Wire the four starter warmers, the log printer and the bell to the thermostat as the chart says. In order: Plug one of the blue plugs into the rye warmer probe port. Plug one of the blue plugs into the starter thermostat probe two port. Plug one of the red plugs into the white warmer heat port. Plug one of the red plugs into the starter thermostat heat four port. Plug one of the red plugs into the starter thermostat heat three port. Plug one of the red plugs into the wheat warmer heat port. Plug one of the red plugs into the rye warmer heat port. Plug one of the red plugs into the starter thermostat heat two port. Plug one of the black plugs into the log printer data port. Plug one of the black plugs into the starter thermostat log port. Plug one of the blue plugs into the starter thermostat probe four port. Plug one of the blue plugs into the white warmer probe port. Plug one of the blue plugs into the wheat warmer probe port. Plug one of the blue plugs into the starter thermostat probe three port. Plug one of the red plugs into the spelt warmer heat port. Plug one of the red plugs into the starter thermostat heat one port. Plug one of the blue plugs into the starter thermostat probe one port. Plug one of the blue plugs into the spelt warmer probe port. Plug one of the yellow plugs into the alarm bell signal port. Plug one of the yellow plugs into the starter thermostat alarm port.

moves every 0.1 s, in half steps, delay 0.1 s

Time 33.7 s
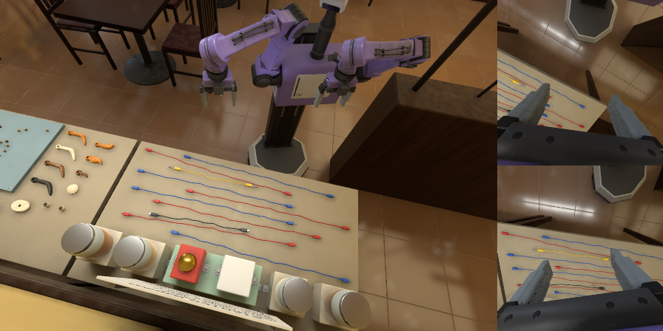C562 R481663406500600500599500511094e543616461 L585663411500600500599500511094e658628446

hold
R500496500 L500496500
R500486500e500486500 L500486500e500486500
R500470500e500470500 L500470500e500470500
R500452500e500454500 L500452500e500454500
R502436501e499446502 L501438503e498444503
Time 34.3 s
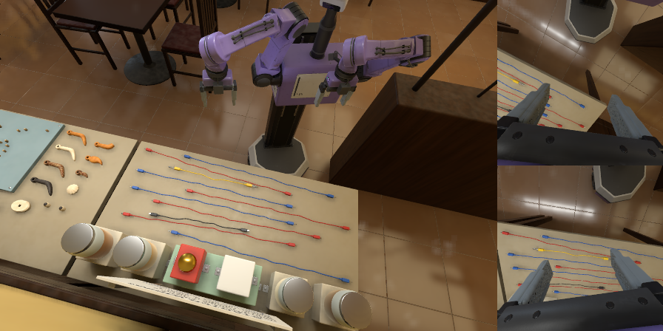C562 R481662406500600500599500511094e543615461 L585661411500600500599500511094e658626447

R502434501e496444502 L502434501e495442504
R500436500e499444502 L500436500e498442503
R500444500e500444500 L500442500e499444502
R500446500e500444500 L500446500e500444500
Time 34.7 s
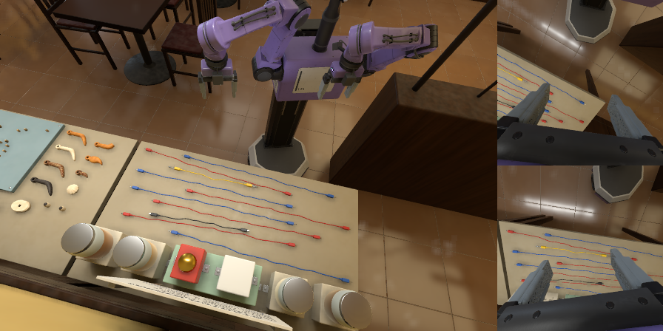C562 R481651406500600500599500511094e543606462 L585651411500600500599500512094e658617447

R500446500e500444500 L500446500e501446498
R500444500e500444500 L500444500e500444500
R500444500e500444500 L500444500e500444500
R500446500e500444500 L500446500e500444500
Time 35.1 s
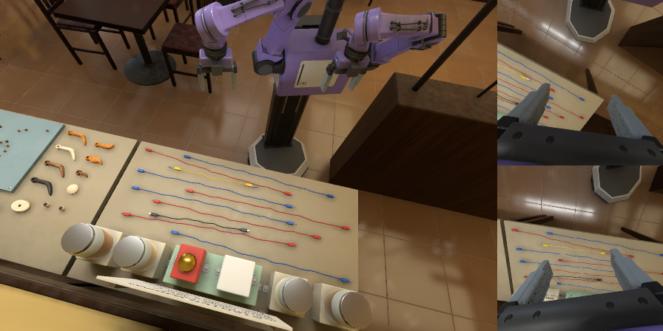C562 R481643406500600500599500511094e543597462 L585642411500600500599500512094e658608447

R500446500e500444500 L500446500e500444500
R500450500e503444499 L500450500e502446497
R500458500e504448498 L500458500e505450496
hold
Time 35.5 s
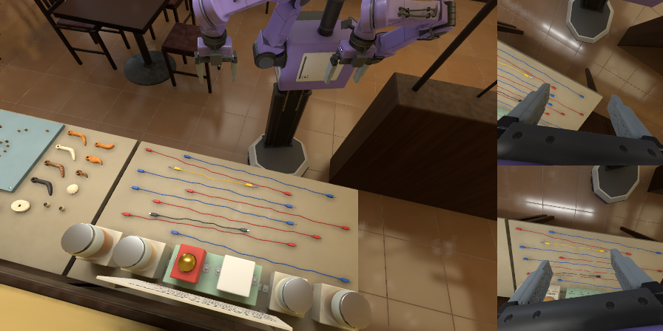C562 R481634406500600500599500511094e543588462 L585634411500600500599500512094e658599447

hold
hold
R500498500
hold
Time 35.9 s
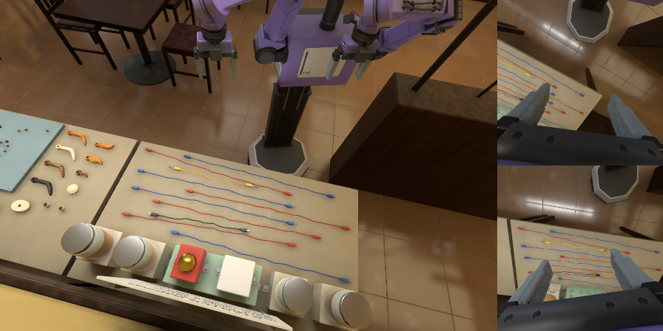C562 R481631406500600500599500511094e543584461 L585631411500600500599500511094e658595446

hold
hold
B500500495
B500500487
B500500475
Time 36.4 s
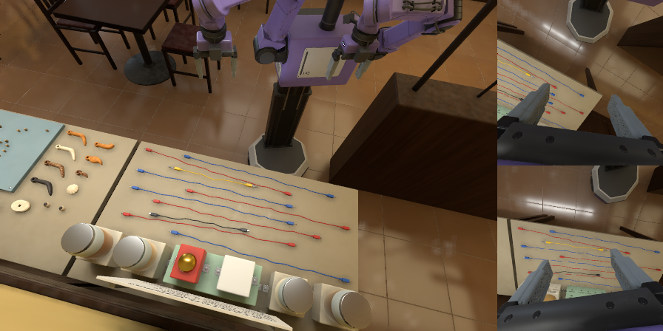C562 R481631407500600500599500511094e543584462 L585630411500600500599500511094e658595446

B500500464
R496500502 B500500453
B500500444
R498500503 B500500435
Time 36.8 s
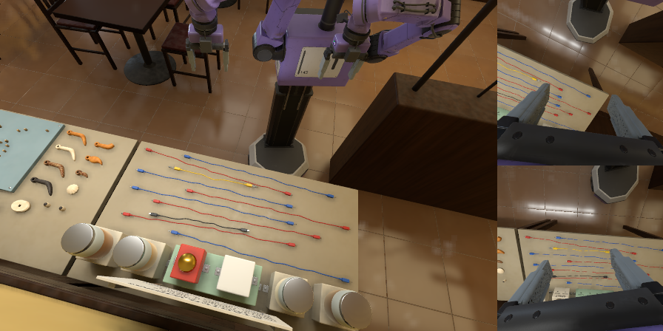C562 R473631416500600500600500502094e540584465 L577631411500600500600500502094e653595440

L499500502 B500500428
R498500503 B500500423
B500500419
L499498502 B500500415
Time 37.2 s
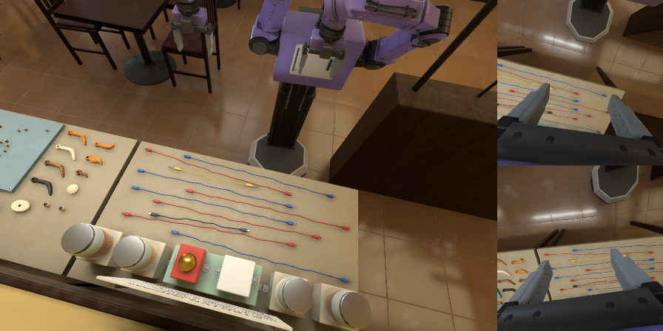C562 R458631440500600500598500482094e534584475 L560631414500600500599500483094e640595428

L499498502 B500500413
B500500413
B500500415
B500500418
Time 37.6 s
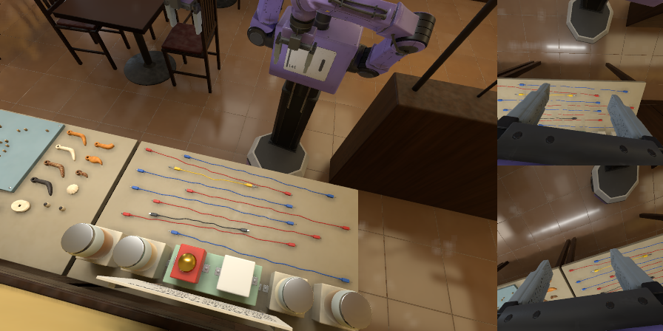C562 R447631472500600500591500459094e529584487 L539630423500600500592500460094e621595417

B500500423
B500500428
B500500435
B500500443
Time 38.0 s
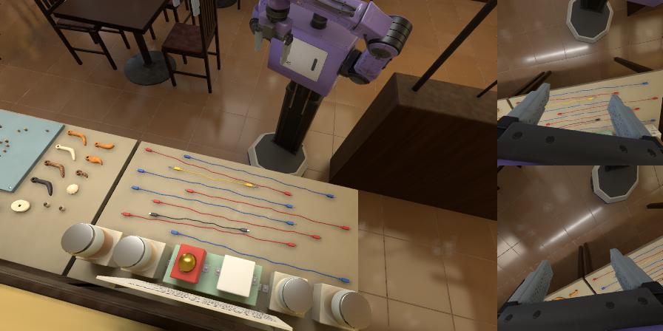C562 R444631502500600500580500440094e528584500 L523630434500600500581500441094e602595411

B500500453
R502498497 B500500463
L502500497 B500500474
B500500485
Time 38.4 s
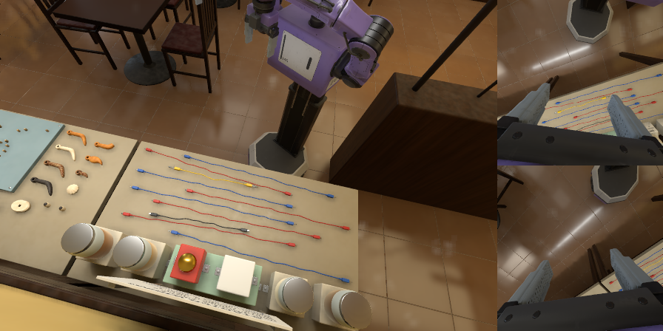C562 R446631523500600500571500429094e528584509 L514630444500600500571500429094e587595409

R502500494 B502500495
R501500496 L502500497 B509500500
B520500501
B531500501
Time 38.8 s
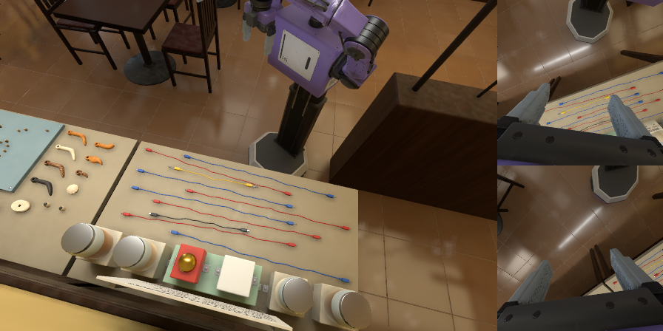C562 R446630525500600500569500428094e528584508 L513630445500600500570500428094e586595408

B542500500
B552500500
B560500500
B565500500
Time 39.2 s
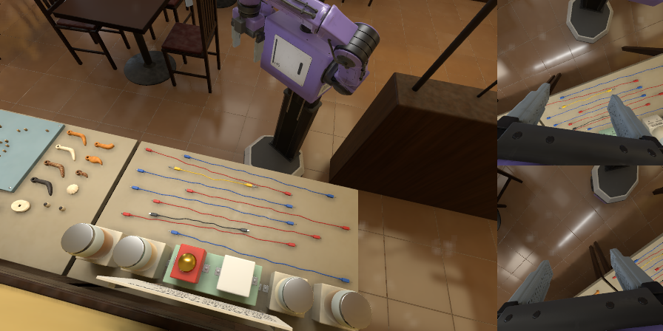C562 R435631514500600500569500428094e516584497 L502630434500600500570500428094e575595397

B570500500
B572500500
B573500500
B571500500
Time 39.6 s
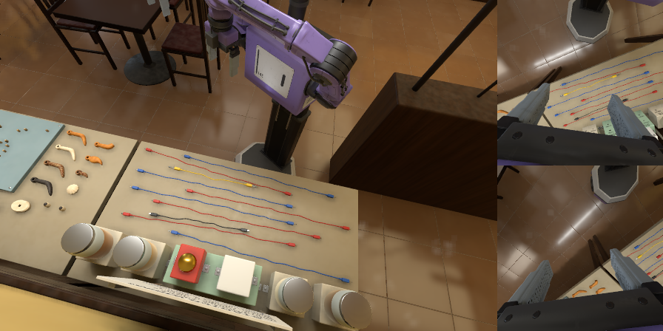C562 R412631492500600500569500428094e491584473 L479630412500600500570500428094e550595373

B567500500
B561500500
B554500499
B545500499
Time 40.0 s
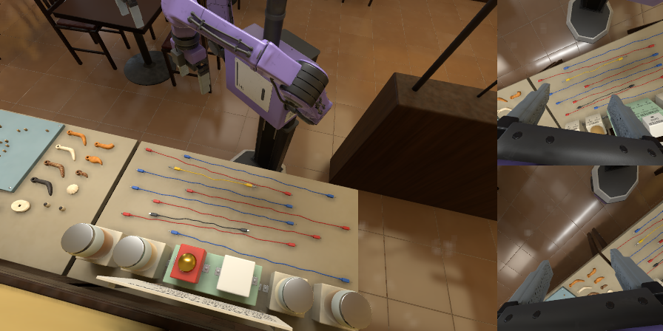C562 R392631473500600500569500428094e473584456 L460631393500600500570500428094e531595355

B535500500
B524500500
B513500500
B504500504
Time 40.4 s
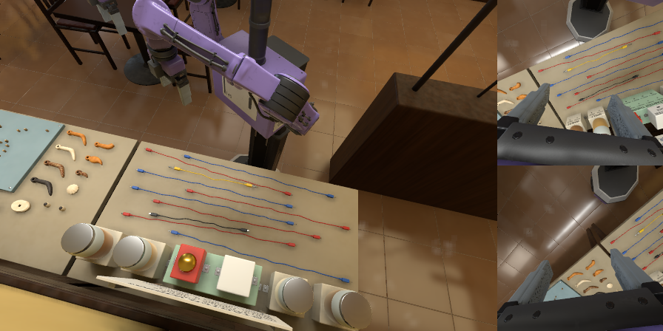C562 R383631464500600500569500428094e466584449 L451631384500600500570500428094e524595348

B500500515
B499500530
R502498497 B499500545
R499500490 L500502493 B500500558
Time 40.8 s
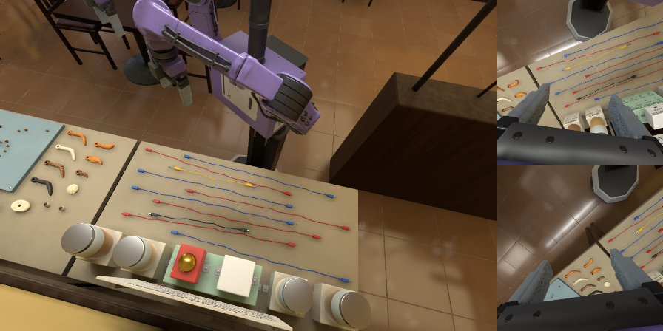C562 R383631460500600500572500430094e465584446 L453630382500600500572500431094e527595348

R499500490 B500500568
L503500495 B500500575
R503498499 B500500579
R503498502 B500500581
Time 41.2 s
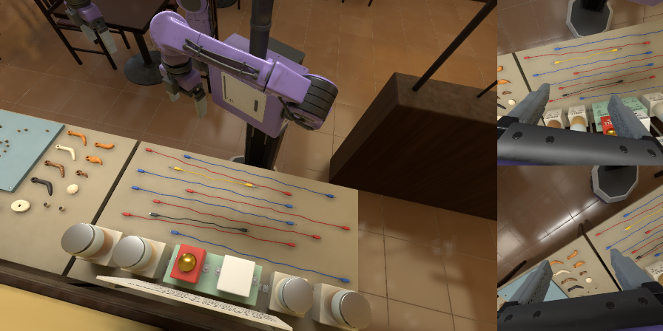C562 R381631433500600500583500444094e465584436 L464631370500600500583500445094e543595350

B500500580
B500500576
B500500568
L499500502 B500500558
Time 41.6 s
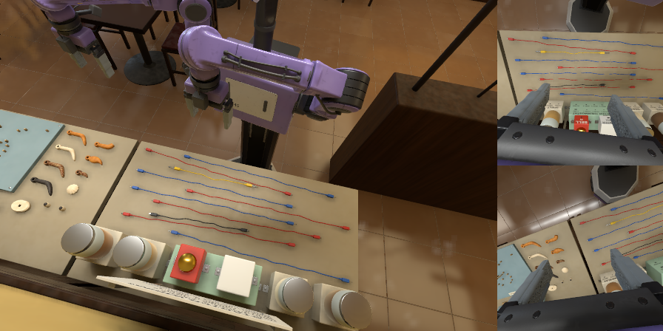C562 R386631403500600500593500464094e467584424 L481630359500600500594500465094e563595358

B500500547
R498500506 B500500534
B500500519
L496500502
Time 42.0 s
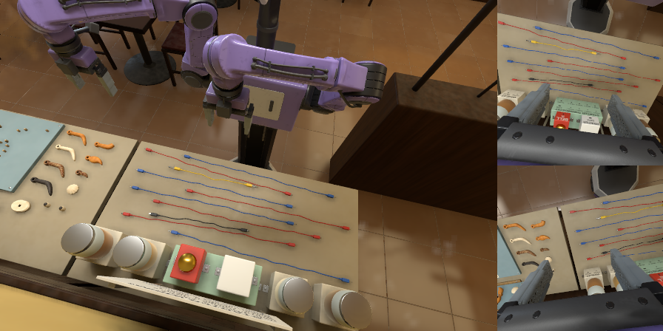C562 R393631384500600500597500478094e470584416 L493630354500600500598500478094e574595364

R496500502
hold
hold
hold
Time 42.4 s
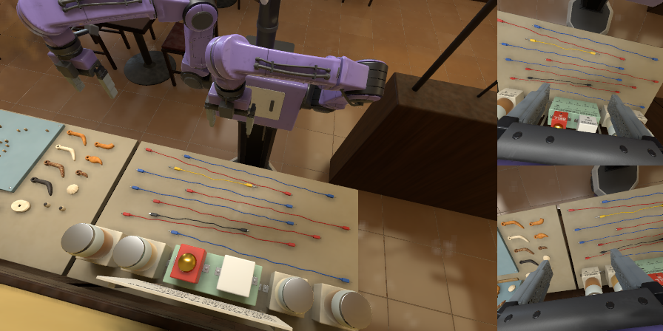C562 R393631383500600500598500479094e470584416 L493630354500600500598500479094e574595365

hold
hold
hold
hold
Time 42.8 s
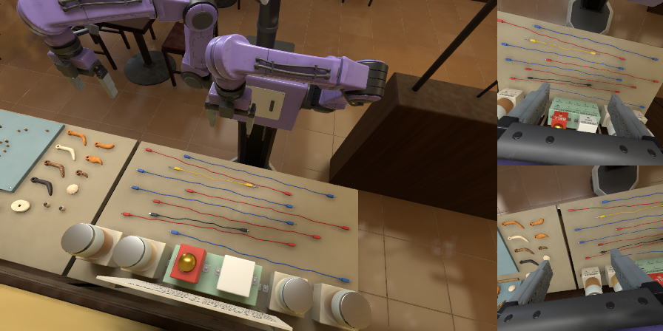C562 R393631383500600500598500479094e470584416 L494630354500600500598500479094e574595365

hold
L500502493497500501500
L496504481491498503500
L491508463482496505500
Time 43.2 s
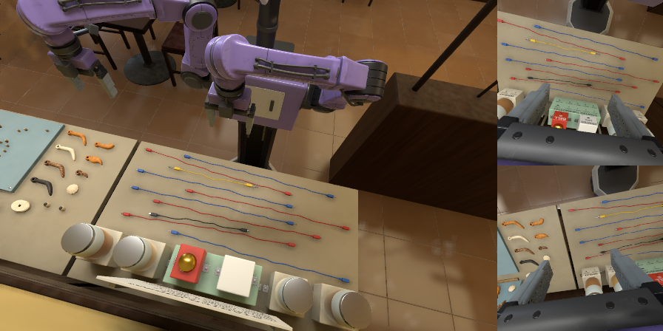C562 R393631383500600500598500479094e470584416 L493630354500600500598500479094e574595365

L486512445475494510500e505510489
L481512427465494513500e507514483
L475510410457494518500e510518478
L470504397450494522500e511518479
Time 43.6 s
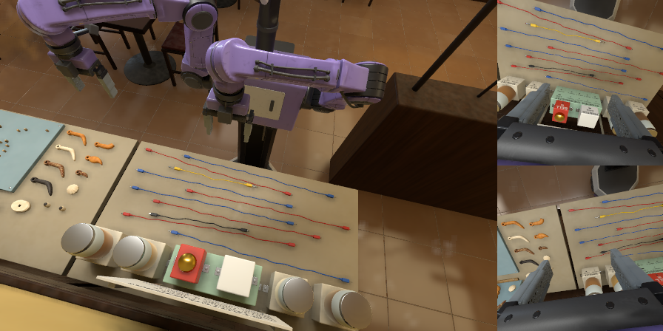C562 R393631383500600500598500479094e470584416 L491632347496599488598502482094e575596363

L462496387442494527500e514520475
L454484381435496534500e515524474
L443468379430500541500e517528470
L434450385426506547500e520532470
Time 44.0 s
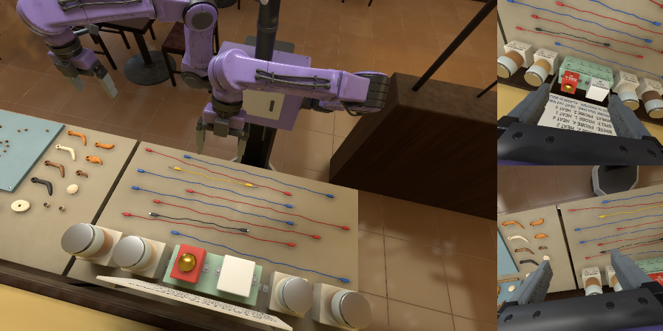C562 R393631383500600500598500479094e470584416 L485632327482588455598511483094e577601359

L426432397424514553500e521534468
L418416420423524559500e524538468
L411400449423534562500e525542466
L409392486422546564500e527546465
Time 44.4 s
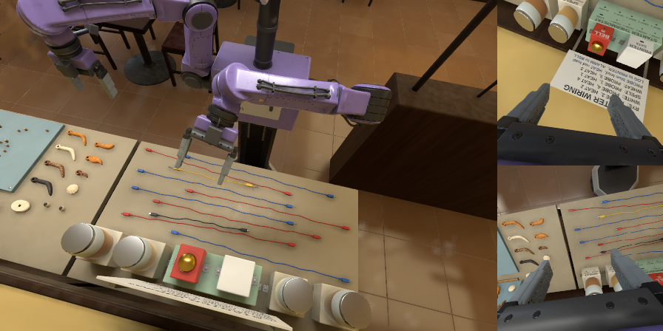C562 R393631383500600500598500479094e470584416 L474623312460560430592527471094e579605355

L411392526426558562500e527548465
L417402568428570556500e531550468
L428424606431580543500e531550470
L441462634434586528500e532550473
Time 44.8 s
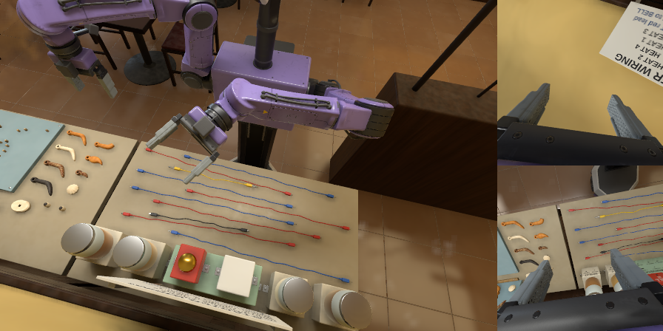C562 R393631383500600500598500479094e470584416 L460607312428511432567535435094e583612350

L457512649437588509500e531548478
L472570652440588489500e534544481
L492630640443584467500e535538487
L513686619447576446500
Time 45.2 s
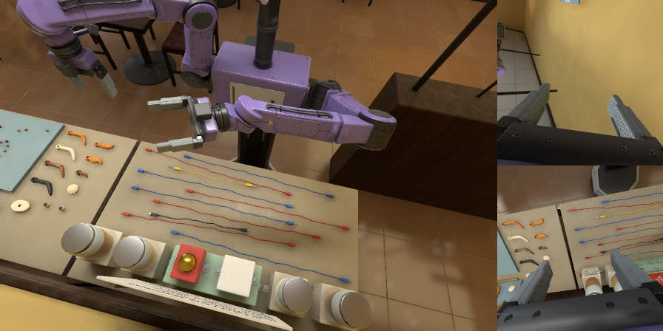C562 R393631383500600500598500479094e470584416 L451607337403486479520507402094e589620346

L539738590450568427500e535524497
L571772556453558412500e536518500
L607794522455548401500e537514502
L646802493457538393500e537510505
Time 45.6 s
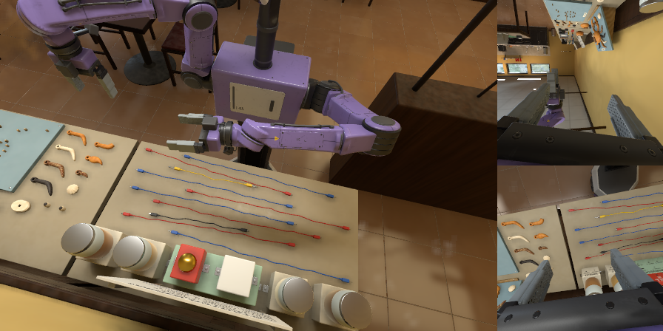C562 R393631383500600500598500479094e470584416 L456637351402516513485482403094e593623345

L679792467459530387500e536508507
L710770446459522384500e532506509
L735740429457516383500e531504511
L748702416456510385500e531504511
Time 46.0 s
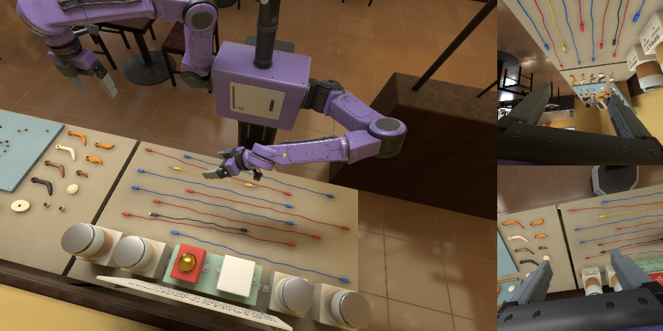C562 R393631383500600500598500479094e470584416 L481684348431570519454478414094e600625346

L756662409455504389500e527502510
L753622405454502396500e527504510
L744586404452500402500e525502509
L729554406451500411500e522504510
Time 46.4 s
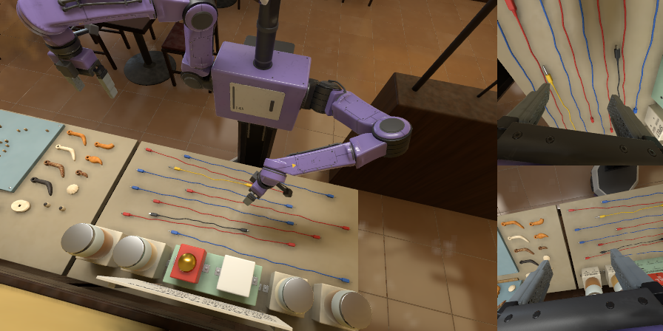C562 R393631383500600500598500479094e470584416 L520713335483599500440490420094e606627348

L708526412449502417500e519504508
L684504420452502423500e517504507
L661486429454504432500e514504507
L637474437458504439500e513504506
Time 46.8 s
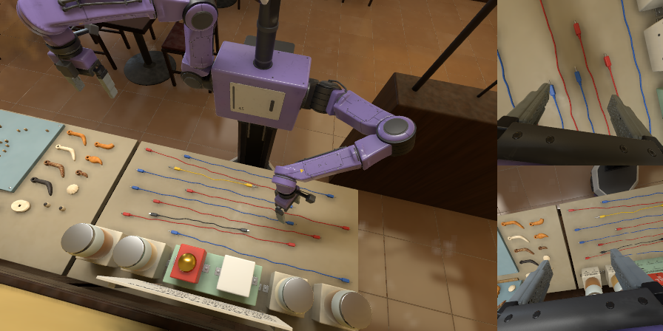C562 R393631383500600500598500479094e470584416 L555721320528592474437497423094e610628349

L614466446460504448500e513504506
L593464453465506455500e507504504
L575466463468506462500e509504504
L557468471475506469500e507502504
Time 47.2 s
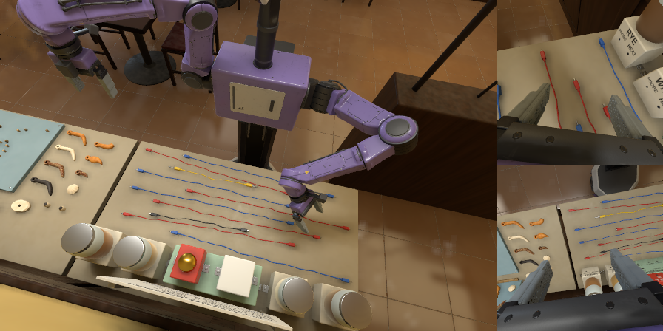C562 R393631383500600500598500479094e470584416 L576716310554570452434500425094e614629351

L543474478480504475500e508502503
L529480485485504483500
L518488490490502489500
hold
